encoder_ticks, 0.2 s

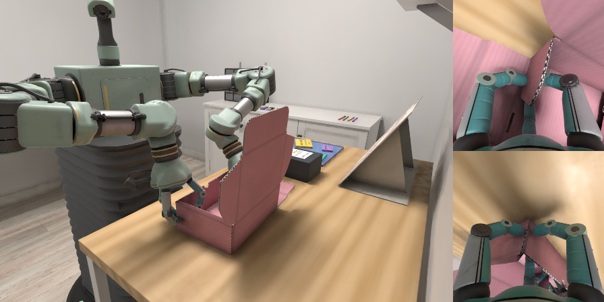R joints 94 33 -100 122 -135 96 125, 456 -112 29, 23 1 -97, -44 89 -9, 25, tips 0 -17 133, 15 8 133, -22 16 132. L joints 98 27 -118 119 -163 88 50, 548 113 14, 63 3 -78, 67 -53 52, 0, tips 0 9 133, 11 -4 132, -5 0 133. Torso joints 262. Base. Camera 879 -479 396, -58 74 -33, 79 62 1
3117,2421,905,3436,516,3145,3471,25,0,-17,133,15,8,133,-22,16,132,3158,2355,708,3406,195,3048,2615,0,0,9,133,11,-4,132,-5,0,133,262,0,0,2048

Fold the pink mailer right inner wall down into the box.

3114,2425,899,3444,495,3142,3481,24,0,-20,132,11,6,133,-23,14,132,3149,2350,696,3401,184,3049,2615,3,0,-6,122,-6,3,118,13,7,116,261,0,0,2048
